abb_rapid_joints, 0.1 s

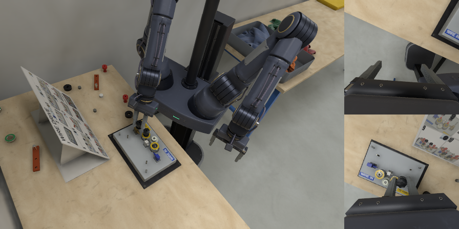R joints -73 37 -42 125 2 23 23, 358 -22 994, 27 4 -96, 18 -98 0, 28. L joints -10 -5 -35 138 -32 42 -2, 240 330 994, 0 0 -100, 0 -100 0, 110. Torso joints 584. Base. Camera 835 332 1791, -59 -26 -77, -56 82 15
T_ROB_R: MoveAbsJ [-72.6,37.1,-42.1,125.2,1.8,22.9,22.7], vmax, fine, tool0;
T_ROB_R: g_MoveTo 27.6;
T_ROB_L: MoveAbsJ [-10.0,-5.1,-35.3,137.7,-32.4,42.2,-1.9], vmax, fine, tool0;
T_ROB_L: g_MoveTo 110.0;
Set_torso [583.8];
Set_base [0.0,0.0,0.0];

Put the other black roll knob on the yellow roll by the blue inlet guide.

T_ROB_R: MoveAbsJ [-75.7,43.1,-38.1,117.5,5.2,26.8,27.5], vmax, fine, tool0;
T_ROB_R: g_MoveTo 15.0;
T_ROB_L: MoveAbsJ [-10.0,-5.1,-35.4,137.7,-32.3,42.2,-2.0], vmax, fine, tool0;
